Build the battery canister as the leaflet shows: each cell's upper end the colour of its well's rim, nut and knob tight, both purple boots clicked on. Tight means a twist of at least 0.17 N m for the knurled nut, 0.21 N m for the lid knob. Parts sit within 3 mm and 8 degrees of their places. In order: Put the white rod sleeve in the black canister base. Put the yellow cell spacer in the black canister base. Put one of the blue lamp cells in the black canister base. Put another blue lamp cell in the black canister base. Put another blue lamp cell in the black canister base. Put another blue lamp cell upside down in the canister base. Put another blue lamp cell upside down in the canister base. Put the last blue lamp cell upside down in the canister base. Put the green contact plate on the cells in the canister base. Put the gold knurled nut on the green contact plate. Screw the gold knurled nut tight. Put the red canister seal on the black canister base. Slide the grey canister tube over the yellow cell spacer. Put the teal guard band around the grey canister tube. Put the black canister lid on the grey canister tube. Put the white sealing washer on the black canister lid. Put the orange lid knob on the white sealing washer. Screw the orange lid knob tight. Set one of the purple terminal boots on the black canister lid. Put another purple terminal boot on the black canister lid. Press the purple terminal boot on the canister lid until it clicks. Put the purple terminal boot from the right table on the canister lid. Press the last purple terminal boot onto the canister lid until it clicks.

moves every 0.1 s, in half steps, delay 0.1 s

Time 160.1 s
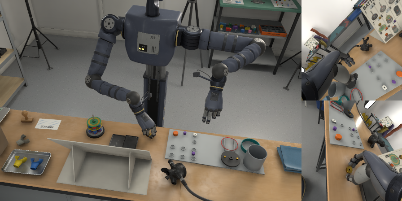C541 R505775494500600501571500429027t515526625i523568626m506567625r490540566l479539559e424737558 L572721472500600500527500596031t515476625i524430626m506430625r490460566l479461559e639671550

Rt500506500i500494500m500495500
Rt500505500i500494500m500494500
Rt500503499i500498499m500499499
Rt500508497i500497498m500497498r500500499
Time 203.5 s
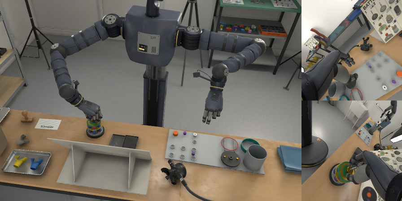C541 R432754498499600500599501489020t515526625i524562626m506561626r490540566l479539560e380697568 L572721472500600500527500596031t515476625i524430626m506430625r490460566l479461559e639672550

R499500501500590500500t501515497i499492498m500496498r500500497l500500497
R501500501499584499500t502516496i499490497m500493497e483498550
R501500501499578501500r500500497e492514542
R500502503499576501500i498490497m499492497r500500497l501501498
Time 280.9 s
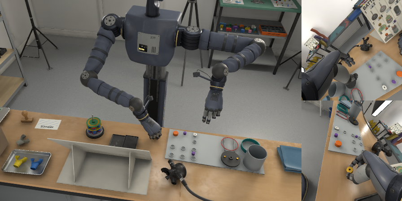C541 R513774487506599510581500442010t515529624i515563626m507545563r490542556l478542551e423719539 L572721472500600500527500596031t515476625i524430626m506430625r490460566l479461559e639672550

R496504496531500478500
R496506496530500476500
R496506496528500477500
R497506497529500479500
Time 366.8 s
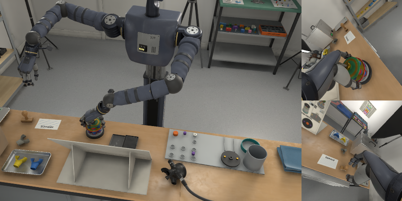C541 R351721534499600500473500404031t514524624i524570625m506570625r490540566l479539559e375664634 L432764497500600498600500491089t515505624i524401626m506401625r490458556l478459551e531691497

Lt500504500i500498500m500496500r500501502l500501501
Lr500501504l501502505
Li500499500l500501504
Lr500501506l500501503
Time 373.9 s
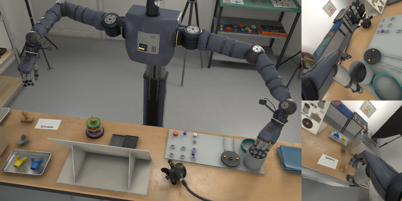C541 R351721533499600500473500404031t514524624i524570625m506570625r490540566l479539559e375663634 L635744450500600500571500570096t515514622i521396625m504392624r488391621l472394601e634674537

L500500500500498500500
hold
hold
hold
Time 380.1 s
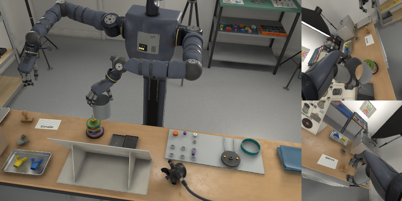C541 R351721533499600500473500404031t514524624i524570625m506570625r490540566l479539559e375662634 L443717495500600500596500528086t515503626i521401626m504402625r488405622l473404607e546666490

L456572510499504501500e454542512
L484576503e478542506
L500558500e494534503
L504528499e503516500
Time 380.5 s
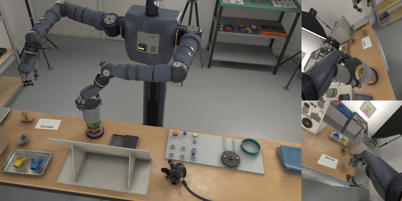C541 R350721534500600500473500404031t514524624i524570625m506570625r490540566l479539559e375663634 L431729498501600499597500525086t515503626i521401626m504402625r488405622l473404607e534673493

L503508500t501486502m500508501
hold
hold
hold
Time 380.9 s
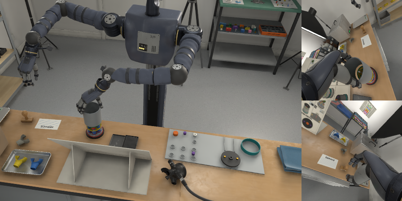C541 R351721534499600500473500404031t514524624i524570625m506570625r490540566l479539559e375662634 L431733498500600499597500525086t516503625i521401626m504403626r488405622l473404607e535676493

L503498500
hold
hold
hold
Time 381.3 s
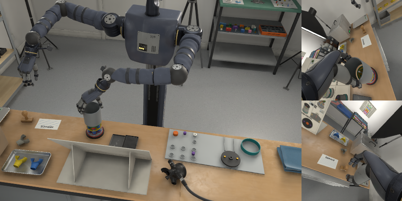C541 R351721533499600501473500404031t514524624i524570625m506570625r490540566l479539559e375662634 L432733498500600499597500525086t516504625i521402626m504403626r488405622l473404607e535676493

hold
L499516499500500497500
L499536499500500494500
L500552500499500496500t499485502m500506500
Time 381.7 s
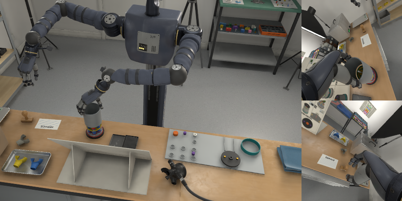C541 R351721534499600500473500404031t514524624i524570625m506570625r490540566l479539559e375662634 L431736498501600499597499525086t516504625i521402626m504403626r488405622l473404607e534676493

L500558500
L501550501
L501534501
L501516501
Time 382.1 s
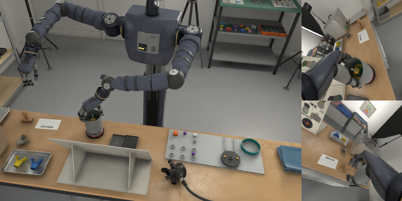C541 R351721533499600500473500404031t514524624i524570625m506570625r490540566l479539559e375662634 L431748497503600499597498525086t515504625i520402626m504403626r488405622l473404607e533683495

L501504501
hold
hold
hold
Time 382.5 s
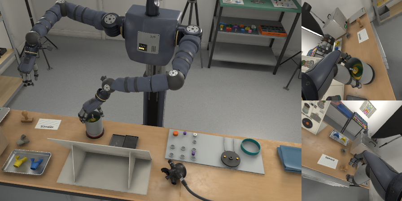C541 R351721534499600500473500404031t514524624i524570625m506570625r490540566l479539559e375662634 L431749498503600498597498525086t515504625i520402626m504403626r488405622l473404607e532685495

hold
hold
L503496500
Le499492499
hold
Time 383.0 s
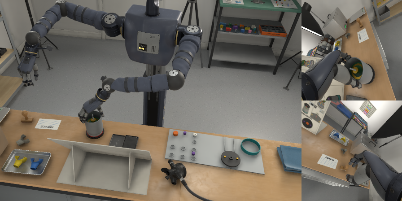C541 R351721534499600500473500404031t514524624i524570625m506570625r490540566l479539559e375662634 L432749498503600498597498525086t515504625i520402626m504403626r488405622l473404607e533685495

hold
hold
L500500500
L499504501t498486502i500510502
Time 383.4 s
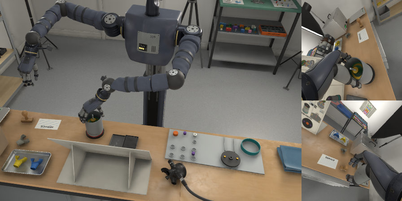C541 R351721534499600500473500404031t514524624i524570625m506570625r490540566l479539559e375662634 L432749498503600498597498525086t515504625i520402626m504403626r488405622l473404607e532684495

L499508501499500499500
L500508500
L500508500
L501510499
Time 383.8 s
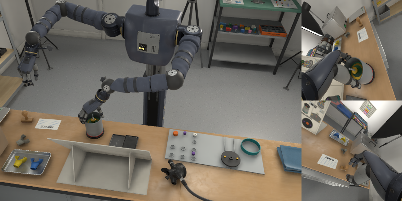C541 R351721534499600500473500404031t514524624i524570625m506570625r490540566l479539559e375662634 L431751498503600498597497525087t514504625i521402627m504403626r488405622l473404607e532685495

L501506499t501485502
hold
L501500501
hold
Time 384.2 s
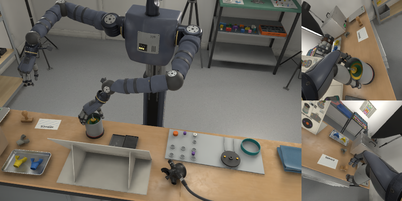C541 R351721534499600500473500404031t514524624i524570625m506570625r490540566l479539559e375662634 L431752497503600498597497525086t514504625i521402627m504403626r488405622l473404607e532686496

hold
Lt500493501i500505501m500503500
Lt499500500i500501500m500501500
Lt500501500i500499500m500498500r500498500l500499499
Lt500502499i500497499m500497500r500497500l500497499
Lt500502499i500496499m500495500r500495500l500496498
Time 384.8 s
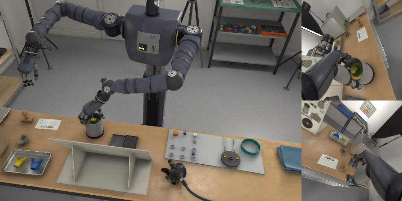C541 R351721534499600500473500404031t514524624i524570625m506570625r490540566l479539559e375662634 L431752498503600498597498525089t514506625i521401626m504402626r488405622l473404607e532686496

Lt500502499i500497499
Lt500502500
Lt500502500m500497500r500493500l500495497
L500500500t501502500i500497499m500496500
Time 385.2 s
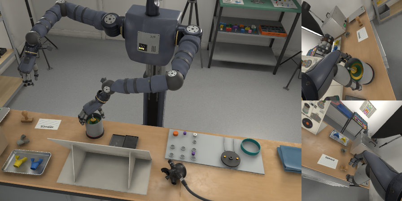C541 R351721534499600500473500404031t514524624i524570625m506570625r490540566l479539559e375662634 L431752498503600498597497525095t514509624i521399626m504398626r488400622l473400605e532686496

Lt501502500i500496499l499496498
Lt501502499m500498499l500499500
hold
Lt500501500
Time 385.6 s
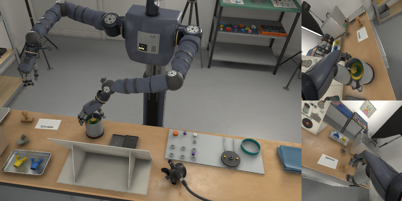C541 R351721534499600500473500404031t514524624i524570625m506570625r490540566l479539559e375662634 L431752497503600498597497525096t515511623i521395625m504394626r488393622l472395602e531686496

Li500499500
Ll499500500
hold
hold
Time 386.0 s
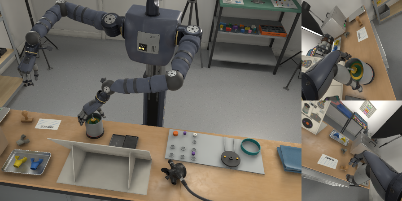C541 R351721534499600500473500404031t514524624i524570625m506570625r490540566l479539559e375662634 L431752498503600498597497525096t515512623i521395624m504394625r488393622l472396602e531686496

L503472500
L510444499t500503498i500495497m500496498r500496498l500496497
L541444495t500504498i500494497r500495497l500495497e542462481
L576462491t500504498m500496498e575466476
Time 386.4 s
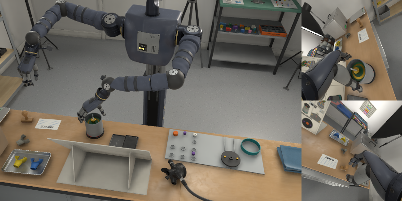C541 R351721534499600500473500404031t514524624i524570625m506570625r490540566l479539559e375662634 L432746497503600498597497525096t515513623i521395624m504393625r488393622l471395602e533682494

L598484490503500500500i500494497
L608502489i500496498
L610512488i500496498
L608514489e605496500
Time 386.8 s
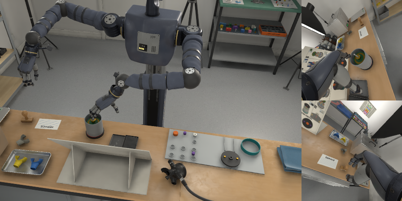C541 R351721534499600500473500404031t514524624i524570625m506570625r490540566l479539559e375663634 L452742495503600498597498525096t515516621i521393624m504389623r488388619l471391599e552678490

L608514492e606492507
L610512491500500500500e608494516
L608512489
L608512489
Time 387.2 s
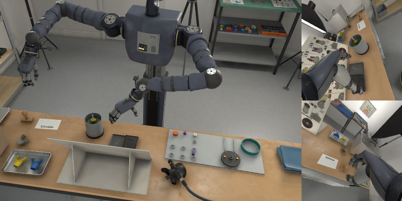C541 R351721534500600500473500404031t514524624i524570625m506570625r490540566l479539559e375663634 L476744493502600498597498525096t515516621i521394624m504389623r488388619l471391599e577678491

L610512491
L608512489
L607512490503500500500e593486553
L607510490e585484559
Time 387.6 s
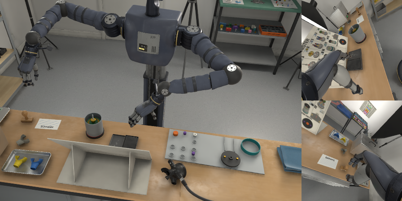C541 R351721533499600500473500404031t514524624i524570625m506570625r490540566l479539559e375663634 L500747490502600498597498525096t515516621i521394624m504389623r488388619l471391599e600677500

L607510488e583490566
L608512489e577494571
L608512489e567494572
L608512489e560492573
